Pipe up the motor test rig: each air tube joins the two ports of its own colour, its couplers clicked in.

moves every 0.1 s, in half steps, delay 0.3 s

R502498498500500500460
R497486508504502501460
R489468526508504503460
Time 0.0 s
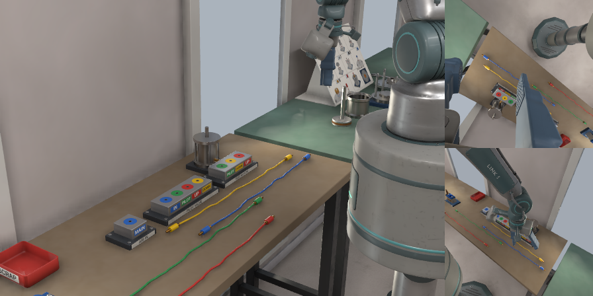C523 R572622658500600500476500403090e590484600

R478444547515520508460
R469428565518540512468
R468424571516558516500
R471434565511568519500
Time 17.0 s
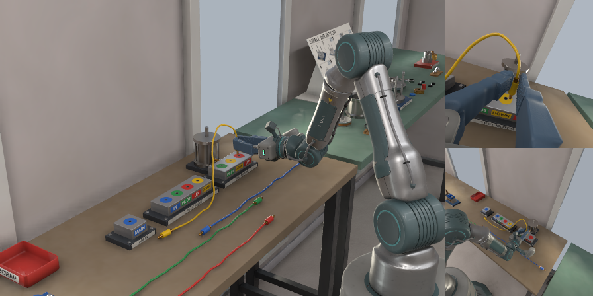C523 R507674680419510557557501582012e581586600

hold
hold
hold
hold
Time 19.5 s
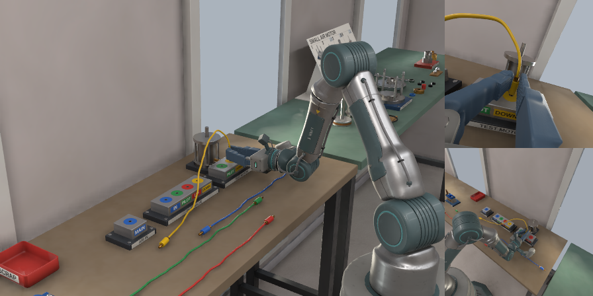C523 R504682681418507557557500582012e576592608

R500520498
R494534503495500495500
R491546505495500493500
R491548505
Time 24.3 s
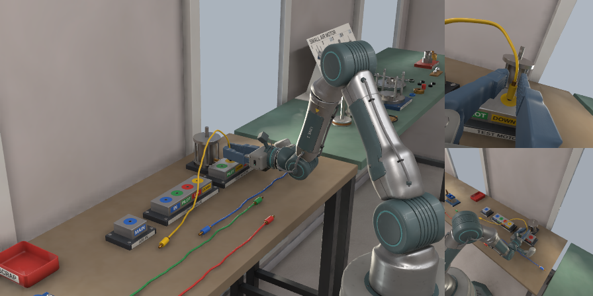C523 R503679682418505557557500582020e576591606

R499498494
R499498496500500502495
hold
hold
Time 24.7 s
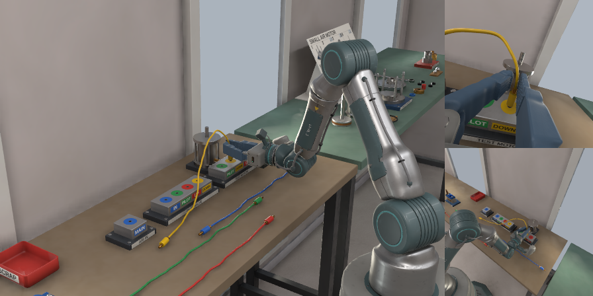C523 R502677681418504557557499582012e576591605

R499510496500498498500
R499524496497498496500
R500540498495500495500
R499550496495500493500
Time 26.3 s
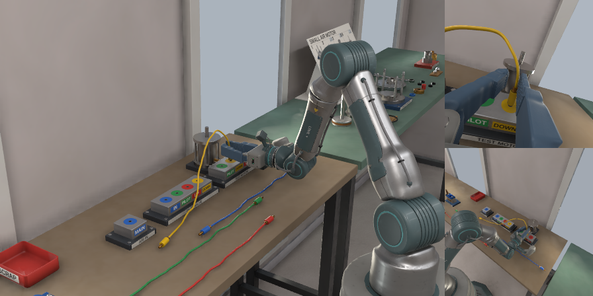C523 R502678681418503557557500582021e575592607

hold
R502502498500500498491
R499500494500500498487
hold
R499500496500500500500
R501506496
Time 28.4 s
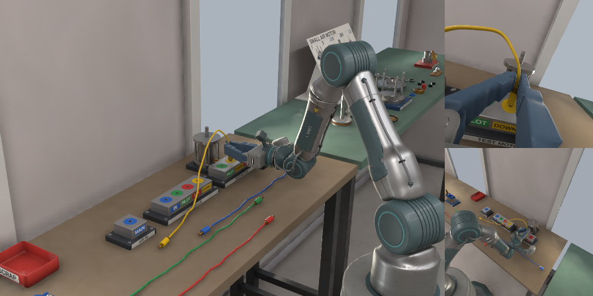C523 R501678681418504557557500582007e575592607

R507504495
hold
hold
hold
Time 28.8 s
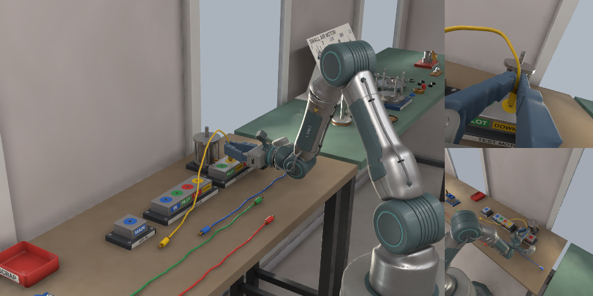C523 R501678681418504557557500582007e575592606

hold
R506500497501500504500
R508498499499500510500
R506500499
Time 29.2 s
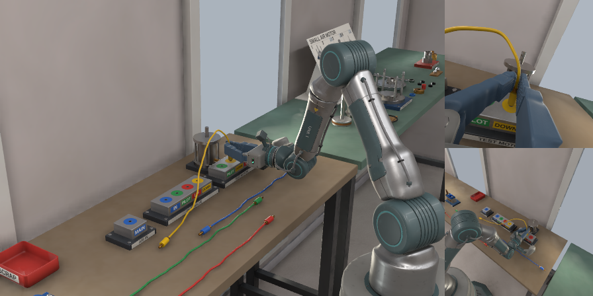C523 R502678681418504557557500582007e576592606

R504506499
R504514499
R504520499498500498500
R504522499
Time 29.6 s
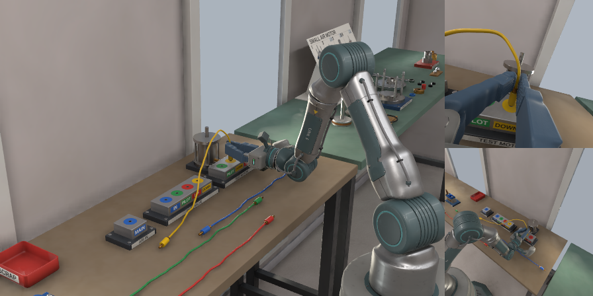C523 R502678681417500556556503583007e575593608

R504522499497502496500
hold
R502522498
hold
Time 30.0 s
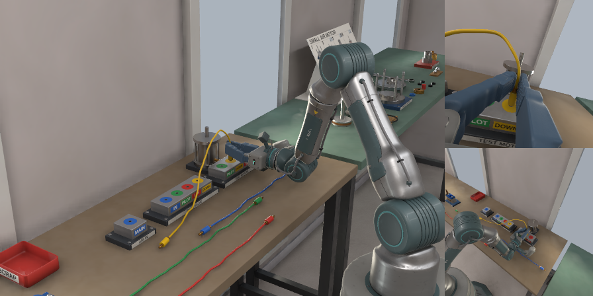C523 R502678681417499556556504582007e575594609

R502526498
R504532497497500494500
R504534497
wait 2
R504526497
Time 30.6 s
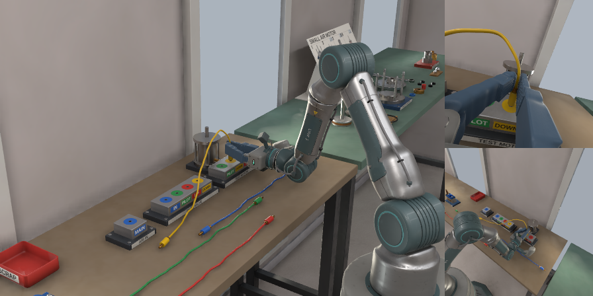C523 R502678681418499557557503582007e575594609

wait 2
R502516498497500496500
R501506496500500498500
R501500496
R501494496
R502494498500500500500
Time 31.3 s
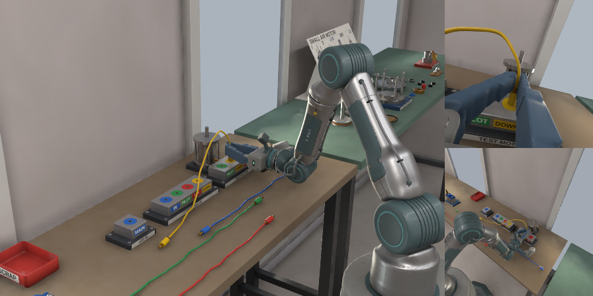C523 R502679681418500557557503582007e575594609

hold
hold
hold
hold
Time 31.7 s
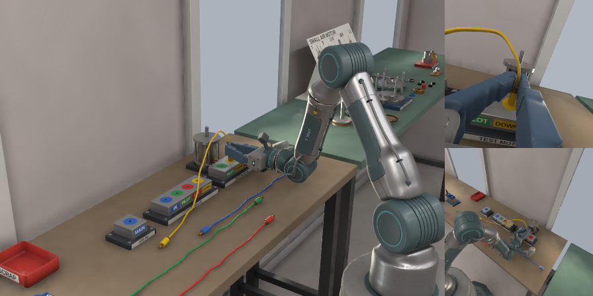C523 R502679681418500557557503582007e575594608

R502492498
hold
R502490498
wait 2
R502496498
hold
R502496498500500500500
hold
R502496498500500500514
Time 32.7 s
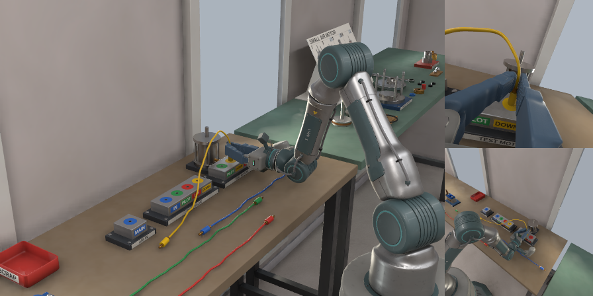C523 R502679681418500557556503582007e575593608

hold
hold
hold
R505498493
R516492486498502500500
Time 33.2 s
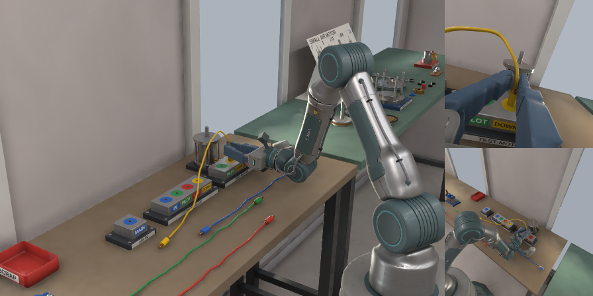C523 R502678681417500556556503582021e575593608

R524482470501500496500
R523470448513490490500
R510464426526474484500
R492466412540460480500
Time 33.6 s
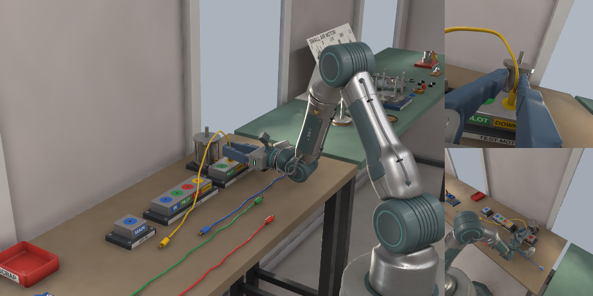C523 R504678680418500557557504582021e577591606

R477462394550450479500
R470458375554442482500
R502490488500502502500 B500500500
R508492499487512508500
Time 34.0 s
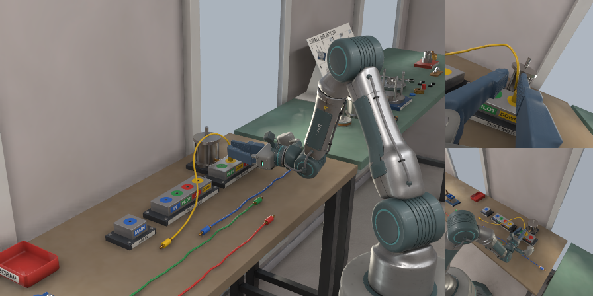C523 R505675672411502545543480588021e582587603

hold
hold
hold
hold
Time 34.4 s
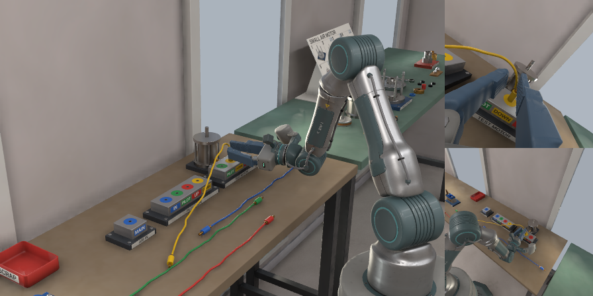C523 R505675673411504545542470585021e581587603

R498484468
R498486470
R498486472
R498486472
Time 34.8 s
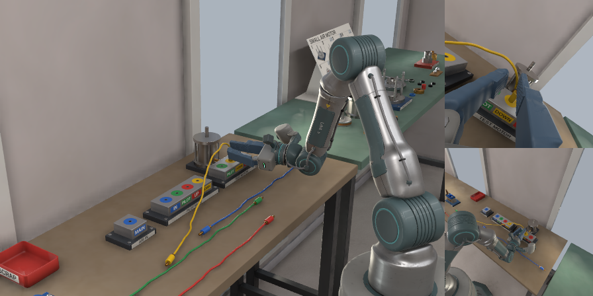C523 R505675673411504544541470586021e581588604

R498486474
R499488476
hold
R499488476
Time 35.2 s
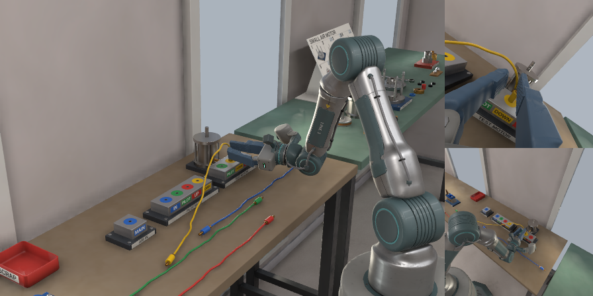C523 R505675674410504544541470586021e581588604

R499488478
R499490478
R499490480
R499492490
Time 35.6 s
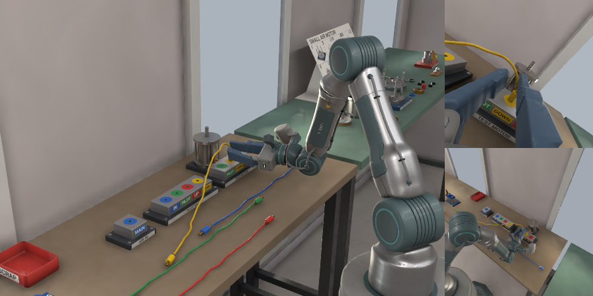C523 R505676674410503544541470586021e581589605

R502496502
R506496513
R508494517
R506494513
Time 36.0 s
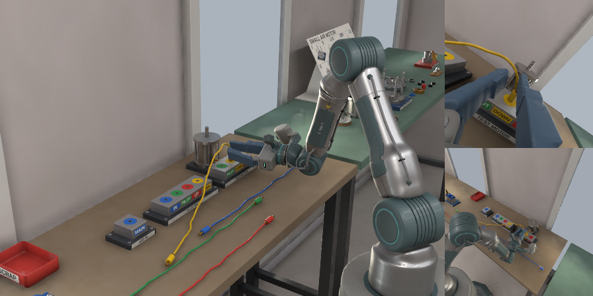C523 R505676675410503543540471587021e581590607

hold
hold
hold
hold
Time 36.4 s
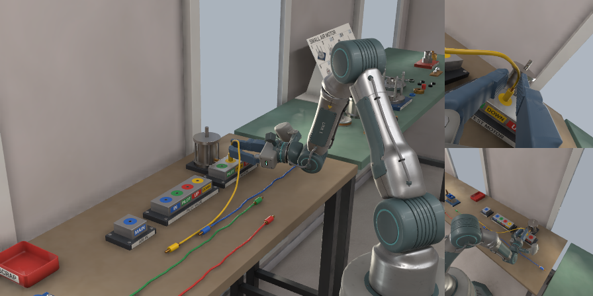C523 R506675677409502541538471588021e582591609

hold
hold
R502498500
hold
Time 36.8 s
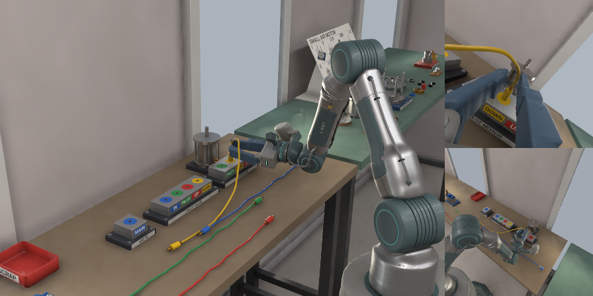C523 R506676678409502541538471588021e582591609

R502498498
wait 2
R504496497
R517498492498502500500
R532496485496504499500
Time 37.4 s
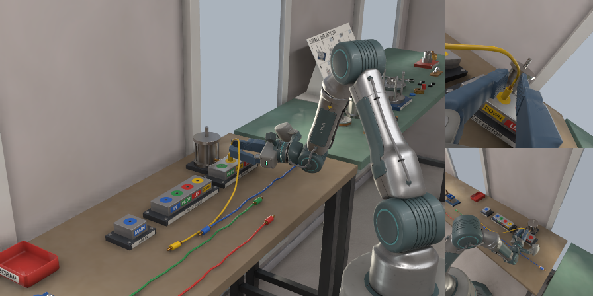C523 R506676678409502541538471588021e582592609

R555490474494508497500
R572482466495508497500
R576460453511500490500
R565442444528488486500
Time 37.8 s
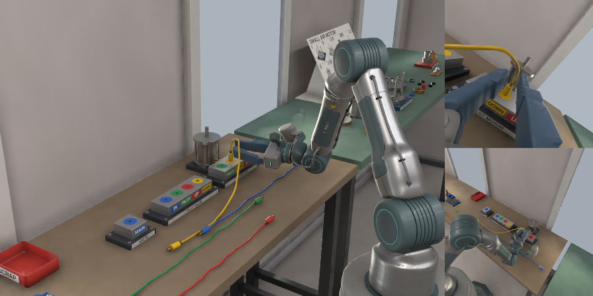C523 R512676676410505543541473587021e585589607

R538436442544474480500
R512444444551462477500
R492454445555456474500
R484460444557454476511
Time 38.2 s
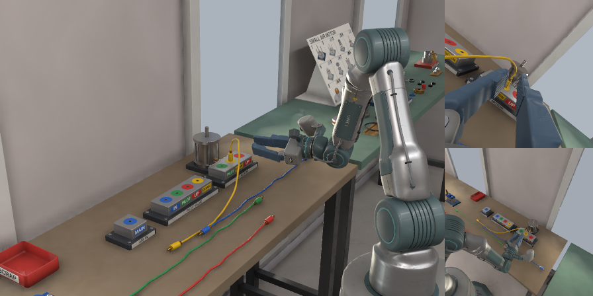C523 R524666666408506539532457584021e595580596

R480466440555452478500
R477472439555450478500
R473478437554450480500
R471482437554450482500
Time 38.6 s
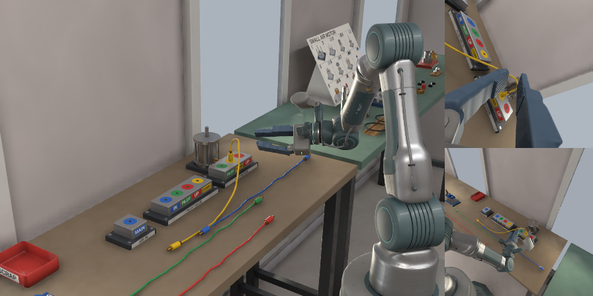C523 R522659655402513512498424565028e598577589

R471486435550448483500
R470488433550446483500
R469490434548444485500
R466494432549444487500
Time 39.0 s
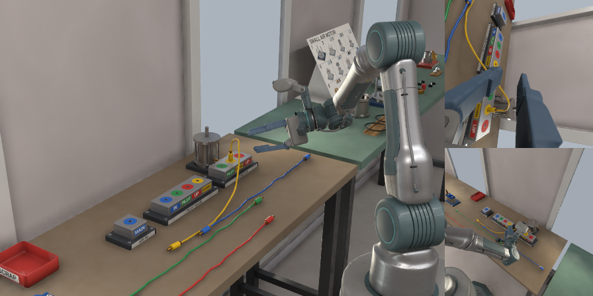C523 R516655643405527485470409527032e596575584

R466498432547444489500
R466500430545442492500
R466504430543440492500
R464506430543438492500
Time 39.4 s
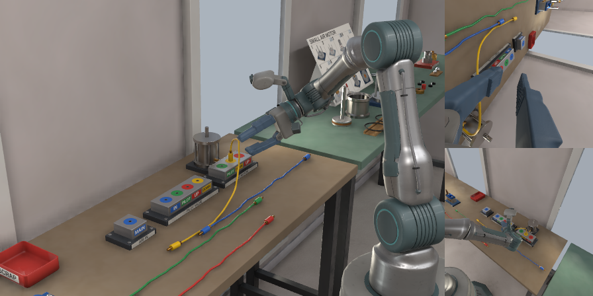C523 R509655629419545462459411481032e592574581

R462508429541438492500
R462512429539438492500
R461516427538436495500
R461518427536434495500
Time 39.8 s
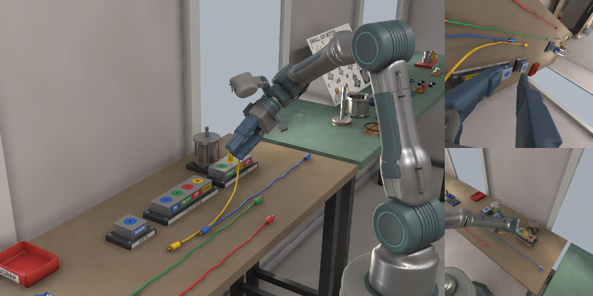C523 R501656615442564449472426440032e586574578

R459520427534434495500
R457524427534434495500
R455530425532434496500
R455536424529432494500
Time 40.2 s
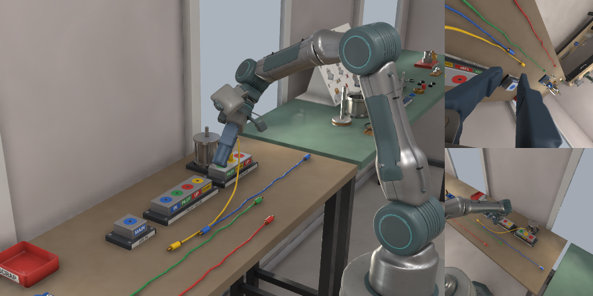C523 R493660601470579447503445416032e578576575

R453542422527432494500
R451550422527432494500
R449566424525434492500
R452578430521440489500
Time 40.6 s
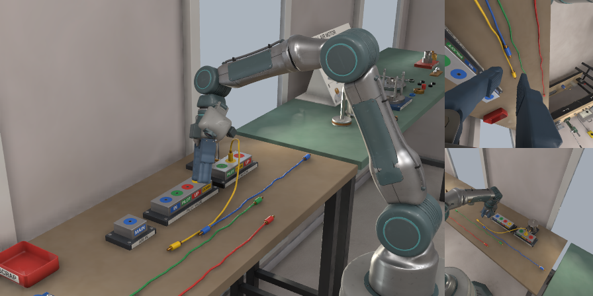C523 R484668586496591458542463417032e565579571

R463582449510460486500
R477576469502480488500
R492558487499494492500
R499536496497498496500
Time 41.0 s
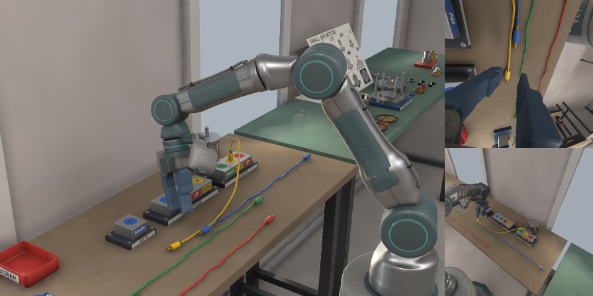C523 R474683573518595474570469436032e548588566

R502514500498500498500
hold
R502498500500502500500
hold
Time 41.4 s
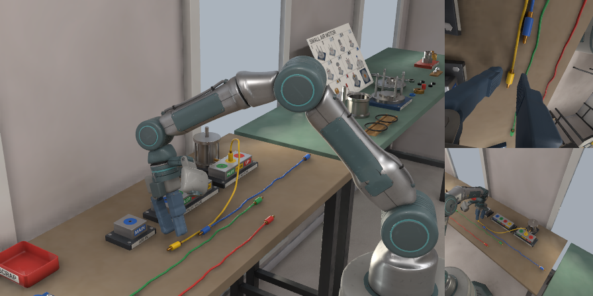C523 R473692571523594474571465439032e542593566

hold
R500510500502498500489
R500522502504496499500
R502526500
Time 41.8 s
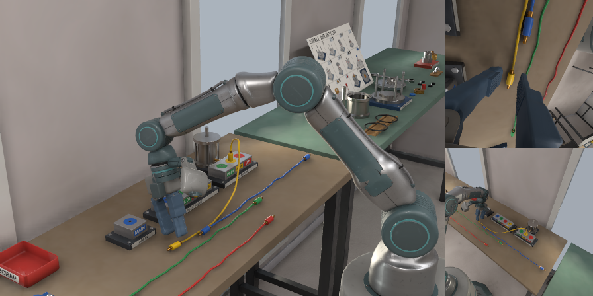C523 R473692571523594473570465438032e542593566

R504520497502496500500
R507518495
R507518493
R505516495
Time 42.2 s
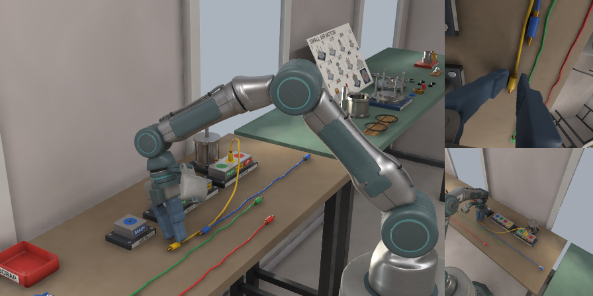C523 R473697571524594476572466439021e540594566

R504512497500500500494
R504508499
hold
hold
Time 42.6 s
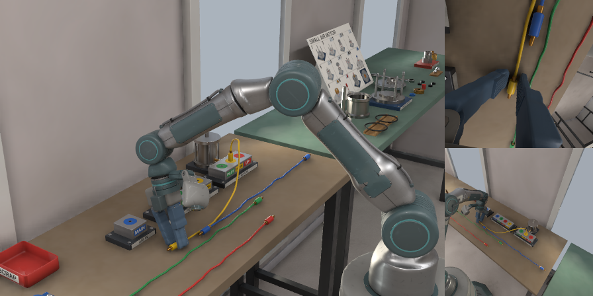C523 R473700570524594476572466440020e539594566

R504502497500500498496
R504502497498500498492
hold
hold
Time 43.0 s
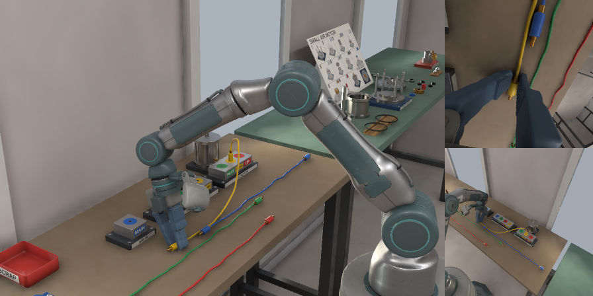C523 R473701570524594477572466439013e539595566

hold
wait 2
R502484500503500504500
R503466504505500505500
R506444515521492507500
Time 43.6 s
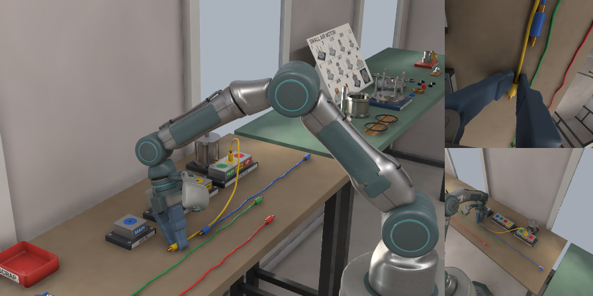C523 R473701570525594476572466440011e539595566

R510436529539482503500
R512438543554476498500
R514448557564474495500
R517456566570472492500
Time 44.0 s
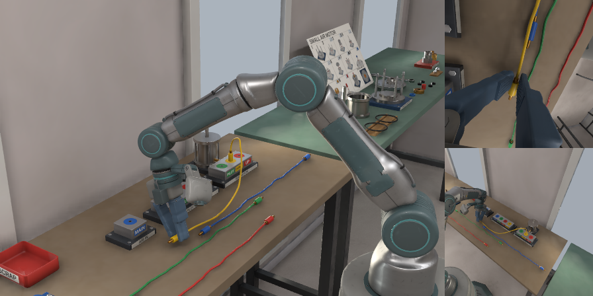C523 R474692573522597490576476440011e544590562

R518460570571472490500
R518464574571472488500
R517466576569470488500
R517468580569468488500
